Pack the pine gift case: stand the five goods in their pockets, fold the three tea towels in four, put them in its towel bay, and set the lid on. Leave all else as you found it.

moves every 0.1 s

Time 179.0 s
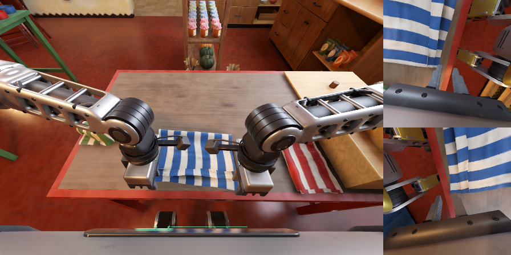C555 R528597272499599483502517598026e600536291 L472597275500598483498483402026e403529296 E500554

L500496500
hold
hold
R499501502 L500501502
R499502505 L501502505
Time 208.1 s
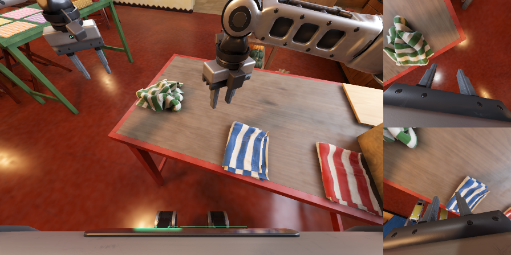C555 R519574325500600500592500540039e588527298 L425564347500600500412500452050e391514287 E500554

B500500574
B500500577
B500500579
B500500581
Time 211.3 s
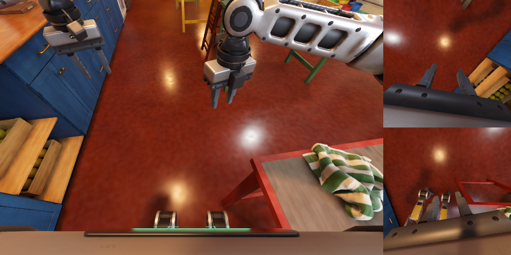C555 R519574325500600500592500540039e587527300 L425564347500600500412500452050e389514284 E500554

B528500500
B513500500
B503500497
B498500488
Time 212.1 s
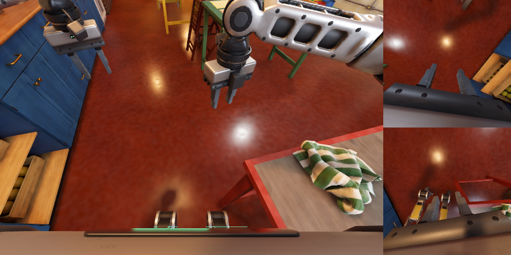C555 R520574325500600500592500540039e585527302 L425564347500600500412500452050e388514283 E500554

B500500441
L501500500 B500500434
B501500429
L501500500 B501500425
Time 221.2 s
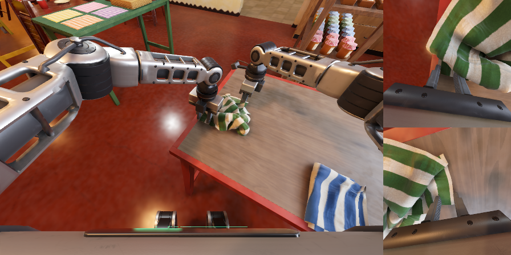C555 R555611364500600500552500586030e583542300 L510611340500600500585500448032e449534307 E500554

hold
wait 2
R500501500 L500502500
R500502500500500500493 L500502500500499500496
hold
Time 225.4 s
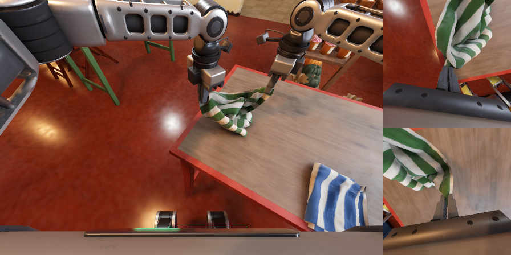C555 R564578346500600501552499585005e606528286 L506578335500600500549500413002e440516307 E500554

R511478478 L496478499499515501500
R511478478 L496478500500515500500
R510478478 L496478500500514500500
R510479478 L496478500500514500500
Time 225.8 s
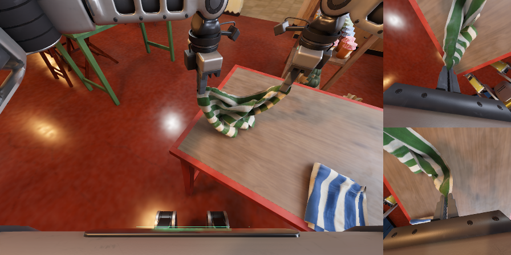C555 R569569336500600501552499585005e612525279 L504569334500600500529500404002e438512307 E500554

R510478478 L496478500500515500500
R509479478 L497479500500514500500
R507479478 L498479500500513500500
R506480478 L499480501500513500500e501489497
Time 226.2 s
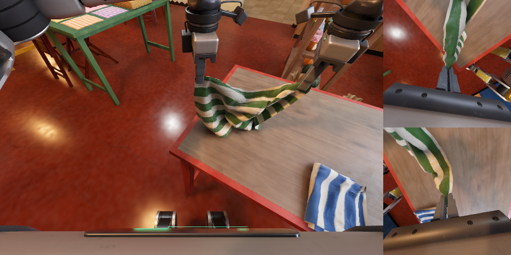C555 R573559326500600501552499585005e617522272 L503559334500600500508500400002e437508306 E500554

R505481479e508492485 L499481501500513500500
R504481479 L500481501500512500500
R503481478 L501480501500511500500
R503481478 L501481501500511500500
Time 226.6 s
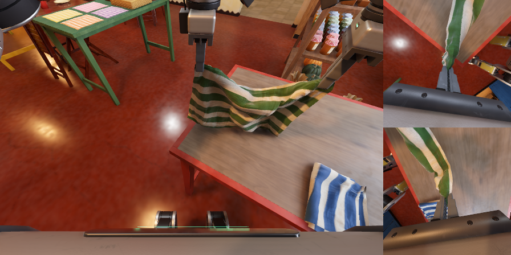C555 R575551317500600501552499585005e620519266 L503550335500600500490500401002e438504305 E500554

R503481478 L501481501500511500500
R502481479 L501481501500511500500
R502481479 L501481502500511500500
R502481478e504493488 L501482502500511500500
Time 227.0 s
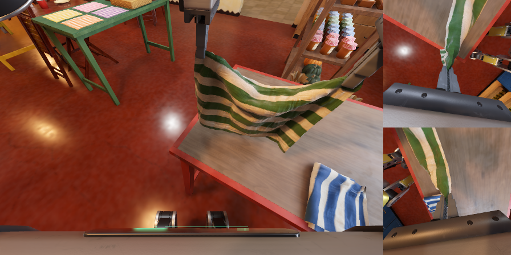C555 R576542307500600501552499585005e622518261 L503542336500600500473500404002e440501304 E500554

R502482478e504487484 L501482501500511500500
R502482479e503485484 L501481501500511500500
R502483481e503487484 L500483501500511500500
R502485482e502486484 L501485501500509500500
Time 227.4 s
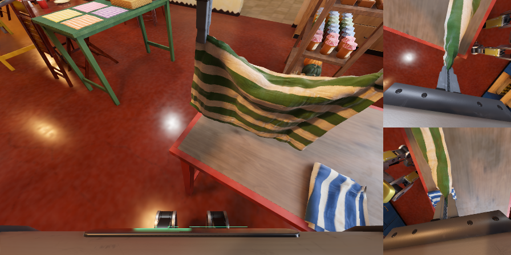C555 R577534298500600501552499585005e624512254 L504534336500600500457500410002e443498303 E500554

R501488485e501487486 L501488501500507500500
R501490489e500490489 L500490501500506500500
R501493493e500493492 L500493501500505500500
R501495495e500495494 L500496501
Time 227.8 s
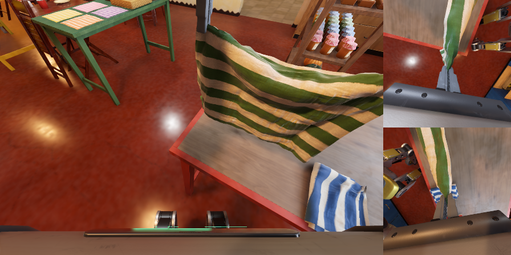C555 R577530293500600500552500585005e624508249 L504529336500600500449500414002e444496302 E500554

L500498500
hold
hold
hold
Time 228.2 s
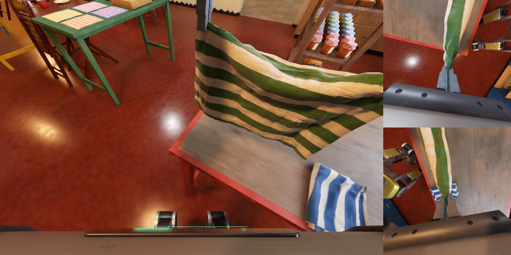C555 R577529292500600500552500585005e624507248 L504529336500600500449500414002e444496302 E500554

hold
hold
hold
hold
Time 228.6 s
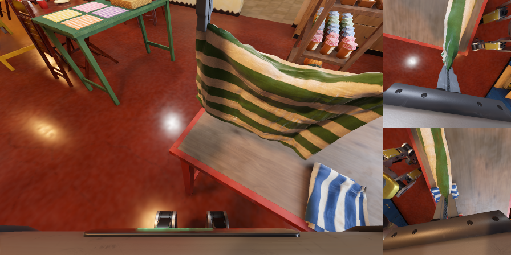C555 R577529292500600500552500585005e624507248 L504529336500600500449500414002e444496302 E500554

hold
L500500500500501500500
hold
hold
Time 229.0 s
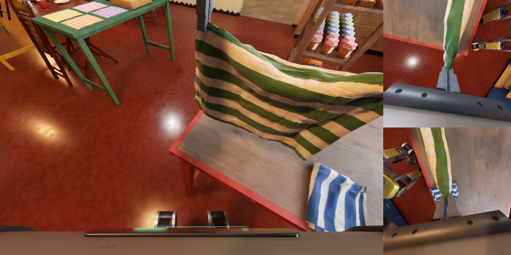C555 R577529292500600500552500585005e624507248 L504529336500600500448500414002e444496302 E500554

hold
hold
hold
hold
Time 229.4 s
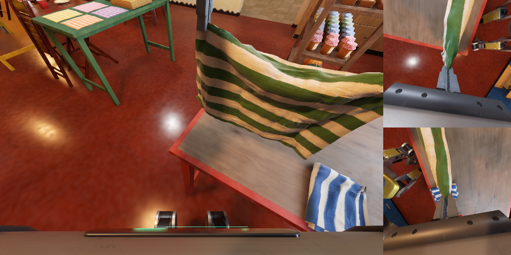C555 R577529292500600500552500585005e624507248 L504529336500600500448500414002e444496302 E500554

hold
hold
hold
hold
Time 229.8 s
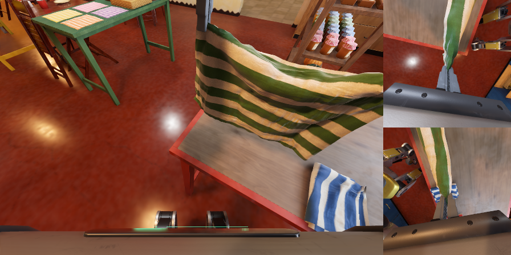C555 R577529292500600500552500585005e624507248 L504529336500600500448500414002e444496302 E500554

hold
hold
hold
hold
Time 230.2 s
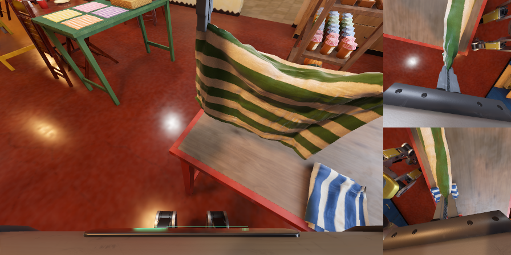C555 R577529292500600500552500585005e624507248 L504529336500600500448500414002e444496302 E500554

hold
hold
hold
hold
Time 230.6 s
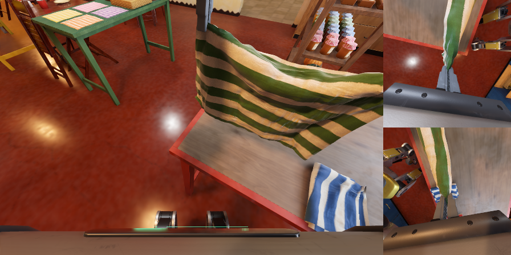C555 R577529292500600500552500585005e624507248 L504529336500600500448500414002e444496302 E500554

R499499501500499500500
L499500500 B500500498
R499500501 L498500500500499500500 B500500496
R499500501 L498500500 B500500494
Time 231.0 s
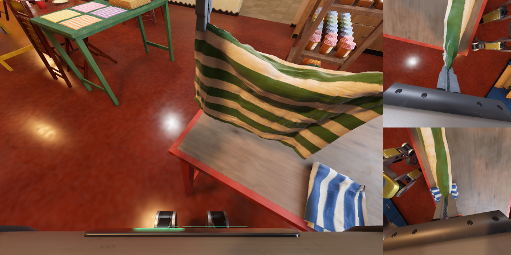C555 R577529293500600500551500586005e624507248 L503529336500600500449500414002e444496302 E500554

R498500502500499500500 L497500500 B500500492
R497500503 L496500501500499500500 B500500491
R497500504500499500500 L494500501 B500500490
R496500505500498500500 L493500500500499500500 B500500488
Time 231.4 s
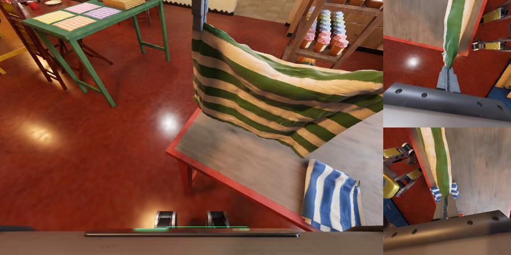C555 R576529294500600500550500587005e623506250 L501529337500600500450500413002e442496302 E500554

R495500505500498500500 L492500500500498500500 B500500487
R494500506500498500500 L491500500500498501500 B500500486
R493500507500497500500 L489500500500498500500 B500500484
R493500507500497500500 L489500500500497500500 B500500483
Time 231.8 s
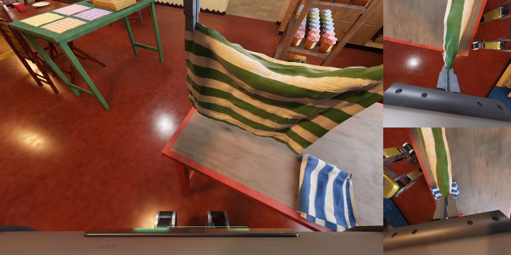C555 R573529297500600500546500589005e622503253 L497529337500600500453500412002e438496301 E500554

R492500508500497500500 L488500500500497500500e489497498 B500500482
R491500508500497500500 L487500500500497500500 B500500481
R491500509500497500500 L486499499500497500500 B500500479
R490500509500496500500 L485500499500496500500 B500500479
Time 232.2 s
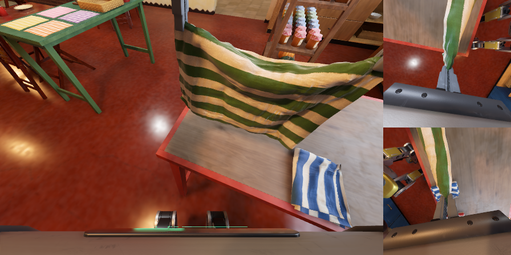C555 R569529301500600500542500591005e620500257 L491529336500600500458500409002e432496301 E500554

R489500510500496500500 L484500499500496500500 B500500478
R488500510500496500500 L483500499500496500500 B500500478
R488500510500496500500 L483500498500496500500 B500500477
R488500510500496500500 L483500498500496500500 B500500476
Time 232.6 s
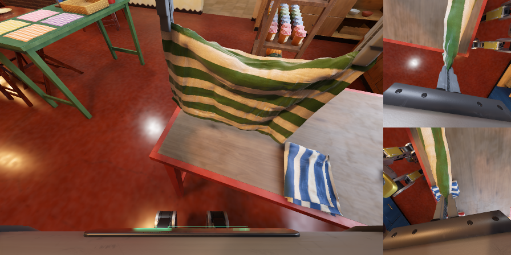C555 R564529305500600500536500593005e616497262 L484529336500600500464500407002e425496299 E500554

R487500510501495501500 L482500498499496500500 B500500476
R486500510501495501500 L482500497499496500500 B500500476
R486500510500496500500 L481500497500495501500 B500500476
R485499510500496500500 L481500497500495501500e483498493 B500500476
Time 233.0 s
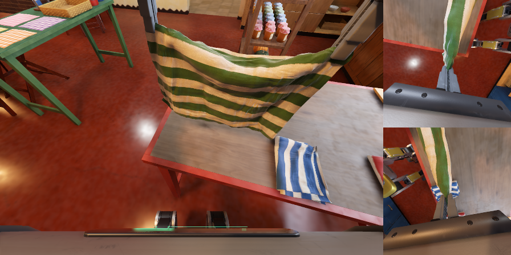C555 R558529309500600500530500595005e613495267 L476529335499600500471500404002e418497298 E500554

R485500510500495500500 L481499496500496500500 B500500476
R485500509500495500500 L482499495500496500500 B500500476
R485500509500495500500e488492510 L482500495500495500500 B500500476
R485500509500495500500e488492510 L482500496500495500500 B500500476
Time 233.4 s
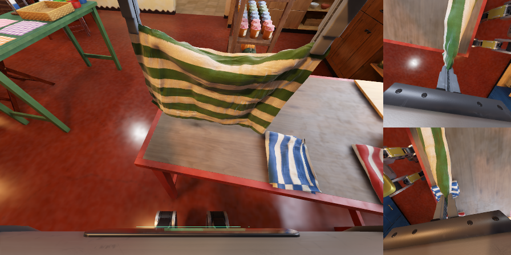C555 R551529313500600500522500598005e608491272 L468529333500600500478500402002e411497294 E500554

R485500508500495500500e489494510 L482500495500496500500 B500500477
R485500508500496500500 L482500495500496500500 B500500478
R485500508500496500500 L482500495500496500500 B500500479
R485500508501496500500 L483500494499496500500 B500500479
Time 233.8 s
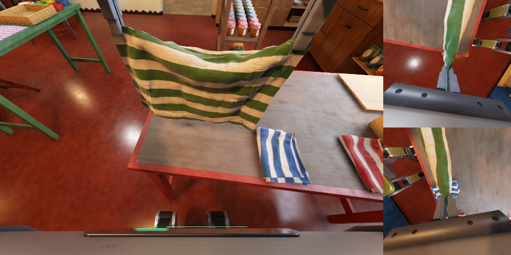C555 R544529317500600500516500599005e602489277 L460529330500600500484500401002e404498291 E500554

R486500507501496500500 L484500494499496500500 B500500480
R487500506500496500500 L485500494500496500500 B500500481
R487500506500496500500 L485500494500496500500 B500500482
R487500505500496500500 L486500495500496500500 B500500484
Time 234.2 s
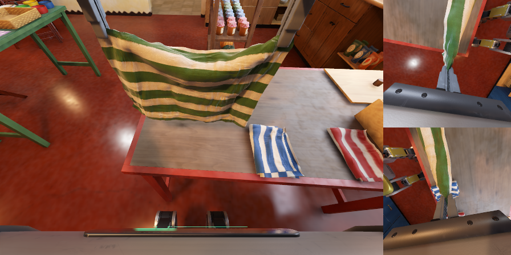C555 R539529320500600500510500600005e598488281 L453529328500600500491500400002e399500288 E500554

R488500505500496500500 L487500495500497500500 B500500485
R489500505500497501500 L488500495500497500500 B500500486
R490500504500497500500 L489500495500497500500 B500500487
R490500503500497500500e491495504 L490499495500497500500 B500500489
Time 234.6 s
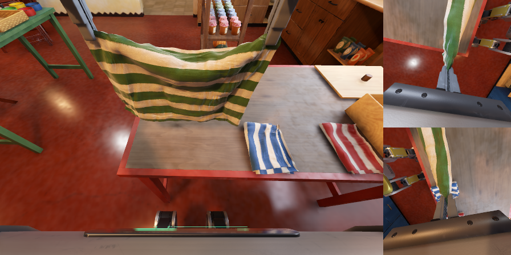C555 R534529322500600500504500600005e594487283 L448529325500600500496500400002e395501285 E500554

R491500503500497500500 L491499495500498500500 B500500490
R492500502 L492500496500498500500 B500500492
R493500502500498500500 L493500497 B500500493
R494499502 L494500497500499500500 B500500495
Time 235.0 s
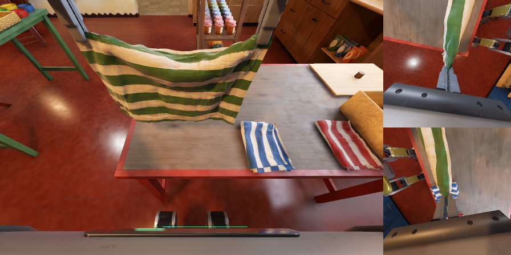C555 R530529323500600500501500600005e591486285 L445529324500600500498500400002e392502283 E500554

R495500502500499500500 L495500497500499500500e496498495 B500500496
R496500501500499500500 L496500497500499500500
R497500501 L497500498500499500500
R498500501500499500500 L497500499
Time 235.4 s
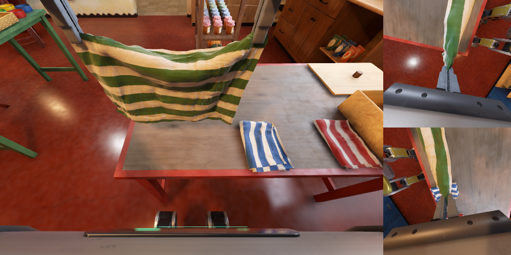C555 R529529323500600500500500600005e589486286 L443529323500600500500500400002e391501281 E500554

R498500501
R499500500
hold
hold
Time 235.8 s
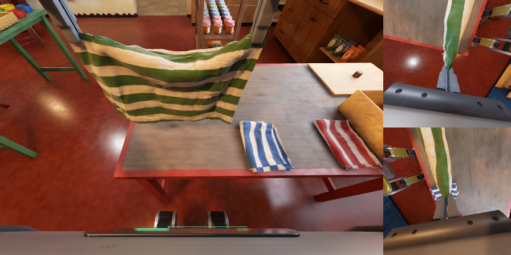C555 R528529323500600500499500600005e589486286 L443529323500600500500500400002e390501281 E500554

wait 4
R500500498 L500500498
R501500496 L500500495e498496496
R502500492 L500500492e496495493
R502500488 L500500489e495494491
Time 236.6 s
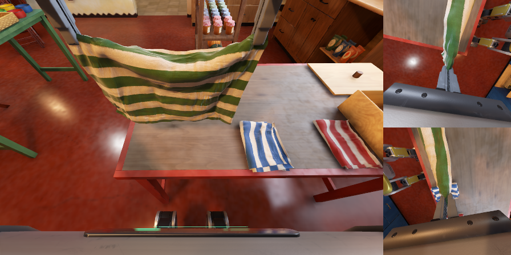C555 R529529321500600500499500600005e590486285 L443529321500600500500500400002e389500280 E500554

R503501485 L500501485e494493489
R503501482 L500501482e493493487
R504500479 L501501479e493496488
R504500477 L501501477
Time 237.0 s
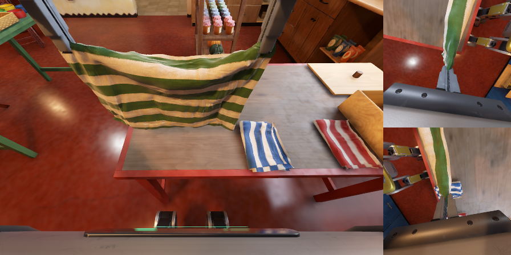C555 R530530315500600500499500600005e594486282 L443530314500600500500500400002e386498274 E500554

R505501476 L500501476
R505501476 L500501475
R504501477 L500501476
R504502478 L500502477
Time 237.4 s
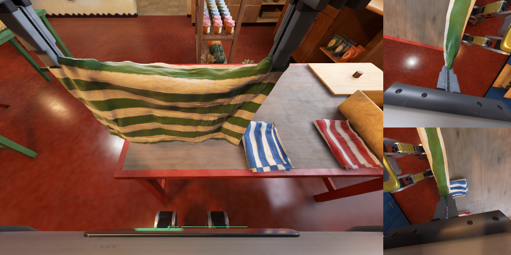C555 R532530305500600501499499600005e599486278 L443530304500600500500500400002e383499270 E500554

R504503479e508499490 L500503479
R503504479e507499491 L501504480
R502506481e506500493 L501506482
R501508484 L500508484
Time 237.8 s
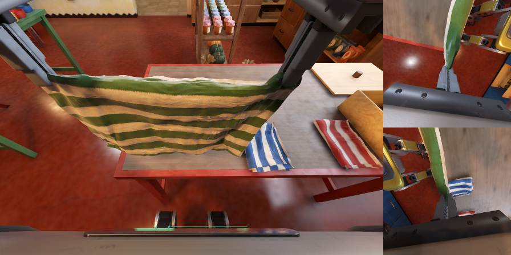C555 R533532294500600501499499600005e602486274 L443532294500600500500500400002e380500266 E500554

R501511488 L500511488
R500512491 L500513492
R500515495 L500515496
R500517499 L500516499
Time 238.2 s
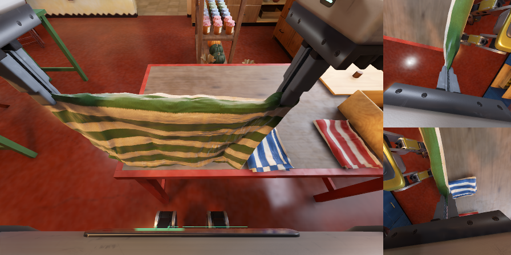C555 R534537290500600500499500600005e604488274 L443538290500600500500500400002e378503265 E500554

R500518503 L500518504
R500519507 L500519508e499504501
R500519511 L500520511
R500520513 L500520513
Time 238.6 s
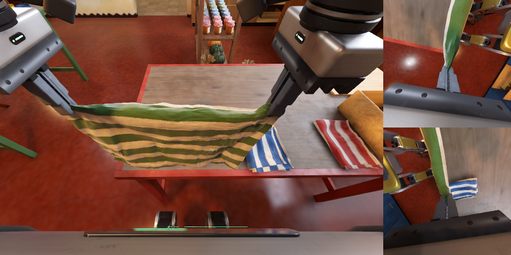C555 R534545292500600500499500600005e604491276 L443545292500600500500500400002e378505265 E500554

R500520516e498507507 L500520516
R500519519e497506507 L500519519
R500519521e497508509 L500519520
R500519521e496509510 L500519521
